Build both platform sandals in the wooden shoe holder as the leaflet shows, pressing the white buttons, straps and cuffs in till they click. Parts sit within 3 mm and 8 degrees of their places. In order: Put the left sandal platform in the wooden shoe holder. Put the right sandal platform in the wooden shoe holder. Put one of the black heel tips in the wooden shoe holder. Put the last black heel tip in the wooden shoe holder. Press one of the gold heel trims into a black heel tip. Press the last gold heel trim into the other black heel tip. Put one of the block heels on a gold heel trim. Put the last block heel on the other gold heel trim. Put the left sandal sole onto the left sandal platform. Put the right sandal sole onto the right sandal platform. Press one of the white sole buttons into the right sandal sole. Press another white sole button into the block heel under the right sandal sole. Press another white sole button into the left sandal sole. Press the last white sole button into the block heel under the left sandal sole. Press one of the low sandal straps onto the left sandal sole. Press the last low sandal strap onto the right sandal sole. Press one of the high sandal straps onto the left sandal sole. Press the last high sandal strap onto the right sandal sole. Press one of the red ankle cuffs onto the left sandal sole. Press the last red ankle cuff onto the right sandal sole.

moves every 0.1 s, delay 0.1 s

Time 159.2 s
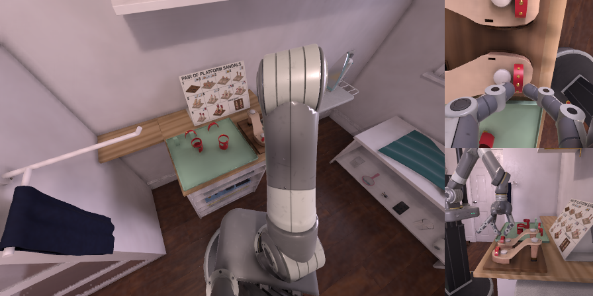C555 R565663389500600500544500410010t500482675i530623659m500515678r470624657e532540313

R500506500m500496500
R500506500t500504500m500496500
R500507500t500501500i500502498m500498499
R500509500t500503499i500499500m500493497r500496503
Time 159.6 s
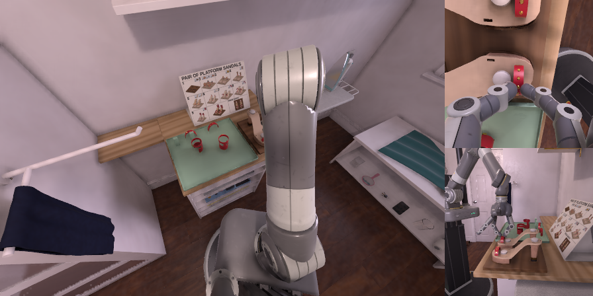C555 R565665389500600500544500410004t500485675i530623659m500512678r470624657e532541314

R500511500i500498502r500494505
R500512499i500498502r500494505
Rr500495504
R500507499t500501500m500496499r500499500
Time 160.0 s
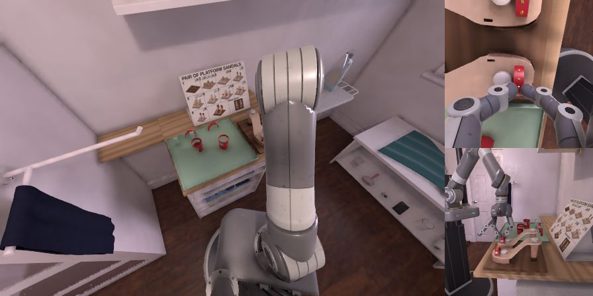C555 R565666389500600500544500410003t500486675i530619662m500512677r470619661e532541315

R500501499t500501500m500500501r500503497
R500496499t500499500m500502500r500504497
R500491499t500497500m500503500
R500490500
